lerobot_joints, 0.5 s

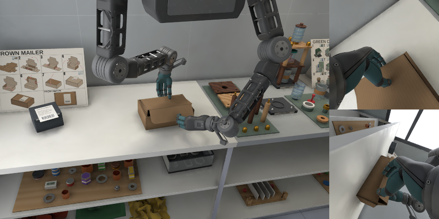R joints -29 20 -82 64 -124 -70 51, -12 -32 68, 94 -12 -32, 12 99 -3, 50, tips 15 14 125, 22 79 125, 4 79 125, -12 80 122. L joints -11 13 -57 103 -10 -81 57, 180 -12 86, -47 2 -88, -88 2 47, 51, tips 15 -14 124, 21 -80 125, 4 -80 125, -12 -80 122. Torso joints 610. Base. Camera -872 456 762, 77 -33 -55, -37 -93 5
{"right_j1.pos": -29.2, "right_j2.pos": 20.1, "right_j3.pos": -81.5, "right_j4.pos": 64.4, "right_j5.pos": -123.9, "right_j6.pos": -70.3, "right_j7.pos": 51.4, "right_grip.pos": 52, "right_thumb_x.pos": 15.0, "right_thumb_y.pos": 14.3, "right_thumb_z.pos": 124.5, "right_index_x.pos": 21.6, "right_index_y.pos": 79.2, "right_index_z.pos": 125.3, "right_middle_x.pos": 3.9, "right_middle_y.pos": 79.0, "right_middle_z.pos": 125.3, "right_ring_x.pos": -12.3, "right_ring_y.pos": 80.0, "right_ring_z.pos": 121.8, "left_j1.pos": -10.9, "left_j2.pos": 13.2, "left_j3.pos": -56.7, "left_j4.pos": 102.7, "left_j5.pos": -9.7, "left_j6.pos": -81.2, "left_j7.pos": 57.0, "left_grip.pos": 53, "left_thumb_x.pos": 15.4, "left_thumb_y.pos": -14.3, "left_thumb_z.pos": 124.4, "left_index_x.pos": 21.1, "left_index_y.pos": -79.7, "left_index_z.pos": 125.3, "left_middle_x.pos": 4.3, "left_middle_y.pos": -80.0, "left_middle_z.pos": 125.2, "left_ring_x.pos": -12.1, "left_ring_y.pos": -80.3, "left_ring_z.pos": 121.8, "t1.pos": 610.2, "forward.pos": 0.0, "left.pos": 0.0, "turn_left.pos": 0.0}

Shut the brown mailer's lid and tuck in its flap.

{"right_j1.pos": -30.3, "right_j2.pos": 25.7, "right_j3.pos": -80.8, "right_j4.pos": 76.6, "right_j5.pos": -122.9, "right_j6.pos": -67.5, "right_j7.pos": 45.3, "right_grip.pos": 52, "right_thumb_x.pos": 15.3, "right_thumb_y.pos": 15.2, "right_thumb_z.pos": 124.5, "right_index_x.pos": 21.5, "right_index_y.pos": 79.4, "right_index_z.pos": 125.4, "right_middle_x.pos": 3.8, "right_middle_y.pos": 79.2, "right_middle_z.pos": 125.3, "right_ring_x.pos": -12.3, "right_ring_y.pos": 79.7, "right_ring_z.pos": 121.4, "left_j1.pos": -5.0, "left_j2.pos": 7.2, "left_j3.pos": -49.5, "left_j4.pos": 93.9, "left_j5.pos": 7.6, "left_j6.pos": -91.6, "left_j7.pos": 48.0, "left_grip.pos": 52, "left_thumb_x.pos": 14.8, "left_thumb_y.pos": -14.5, "left_thumb_z.pos": 124.5, "left_index_x.pos": 21.1, "left_index_y.pos": -79.1, "left_index_z.pos": 125.1, "left_middle_x.pos": 3.3, "left_middle_y.pos": -79.0, "left_middle_z.pos": 125.2, "left_ring_x.pos": -12.2, "left_ring_y.pos": -80.1, "left_ring_z.pos": 121.7, "t1.pos": 610.0, "forward.pos": 0.0, "left.pos": 0.2, "turn_left.pos": 0.0}
